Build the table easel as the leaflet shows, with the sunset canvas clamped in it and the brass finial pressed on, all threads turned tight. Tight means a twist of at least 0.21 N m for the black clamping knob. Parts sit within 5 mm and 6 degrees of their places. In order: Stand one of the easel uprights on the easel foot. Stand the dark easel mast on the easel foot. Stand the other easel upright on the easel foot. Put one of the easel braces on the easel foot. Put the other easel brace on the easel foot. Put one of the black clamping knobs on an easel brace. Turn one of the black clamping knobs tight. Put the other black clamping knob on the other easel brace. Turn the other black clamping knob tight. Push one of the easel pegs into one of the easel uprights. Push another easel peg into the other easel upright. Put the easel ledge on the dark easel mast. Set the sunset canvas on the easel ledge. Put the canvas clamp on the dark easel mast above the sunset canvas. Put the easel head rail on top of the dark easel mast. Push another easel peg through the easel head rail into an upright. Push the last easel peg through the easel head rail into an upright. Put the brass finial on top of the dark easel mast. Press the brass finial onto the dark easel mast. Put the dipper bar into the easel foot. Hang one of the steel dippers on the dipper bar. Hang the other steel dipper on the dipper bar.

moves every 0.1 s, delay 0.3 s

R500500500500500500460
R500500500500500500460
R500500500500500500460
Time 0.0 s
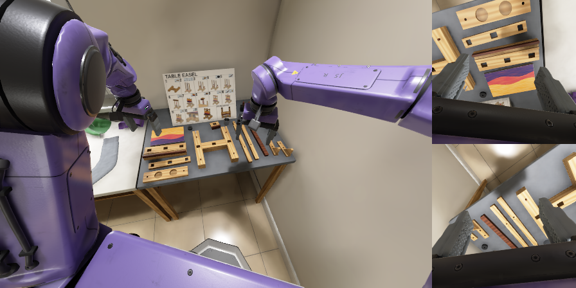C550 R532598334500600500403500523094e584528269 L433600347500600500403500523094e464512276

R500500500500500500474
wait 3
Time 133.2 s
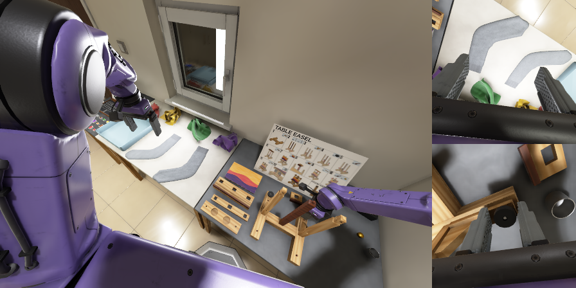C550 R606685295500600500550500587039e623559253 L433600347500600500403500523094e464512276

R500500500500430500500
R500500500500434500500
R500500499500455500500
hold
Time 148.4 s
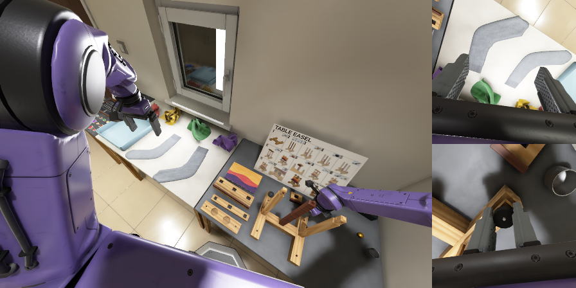C550 R606686295500600500593500537027e623560253 L433600347500600500403500523094e463512276

R500484500 L548525504499522491462
R504471499501498499500 L560530503499527489500e495503510
R518467497503487492500 L567531499500530487500e496504511
R536473494505475485500 L570530494500530486500e496505513
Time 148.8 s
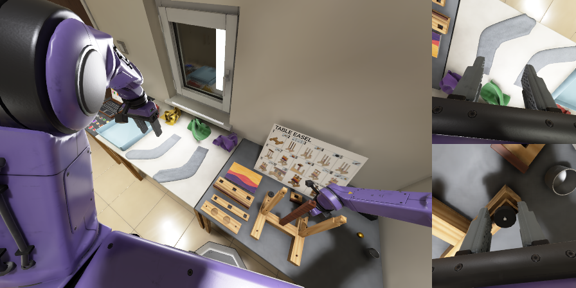C550 R606684295500600500593500536039e624559252 L442605348505600499408505538042e463513277

R549484493506466478500 L572527490501530485500e494505512
R554493493504463475500 L574525486501529484500e493505513
R555499493502462473500 L574521482502529483500e493506513
R556500493499463472500 L574518478502528482500e494506514
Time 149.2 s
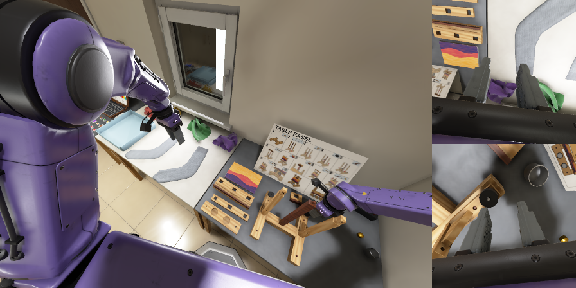C550 R617674294515599508580483558039e623549246 L468616347520598493431519569038e461514282

R556499492497464470500 L573514474503527482500e494507514
R555498492495465468500 L572510470503526481500e494507514
R555498491492467467500 L571505467504525481500e494508514
R555498492490469466500 L570501464504525480500e495509515
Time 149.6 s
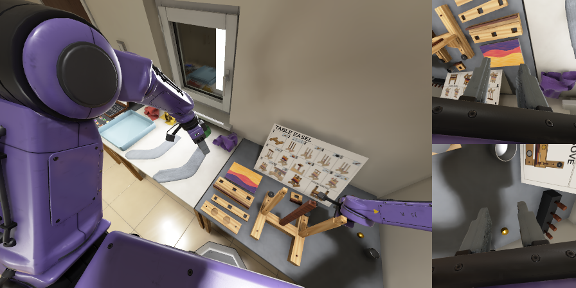C550 R638673291541589522534463586039e621547247 L495624339537592485465529589038e460517286

R554497492488472464500 L569496461505524479500e495509514
R552497492487474464500 L567492459505522478500e496510514
R549498494486478467500 L565487456505521478500e496511514
R545500496487482471500 L562483454505520477500e497512514
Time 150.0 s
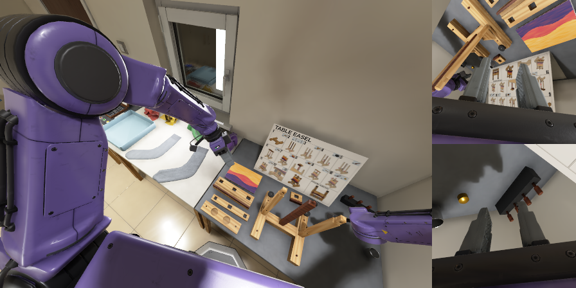C550 R658672288564569534482470594039e621552254 L521625326552582475503528596038e458520292

R537505502491489480500 L559478452505519477500
R528508505496494489500 L555475452505518477500
R516507506 L549474456505515479500
L542478462505512482500e504512511
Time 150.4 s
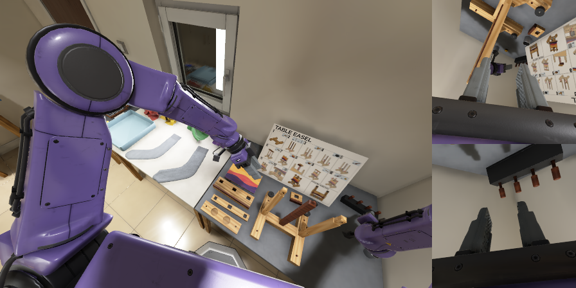C550 R676672287577548542453498588039e617563263 L547618307566565463537514592038e458524296

L533489471503507488500e510511508
L525500480
R500500500 L514505489500501498500
hold
